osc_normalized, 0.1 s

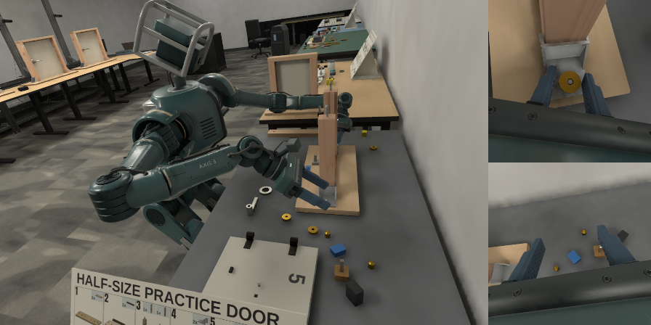R 525 -309 951, 81 7 -58, 9 -100 1, 75. L 520 295 786, -25 -66 -71, -94 34 2, 37. Base. Camera 568 -900 1378, -32 82 -48, 95 29 -14

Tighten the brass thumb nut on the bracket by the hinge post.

[0.000, 0.000, 0.000, 0.000, 0.000, 0.000, -0.36, 0.003, 0.003, 0.000, -0.002, -0.002, 0.290, 0.29, 0.000, 0.000, 0.000]
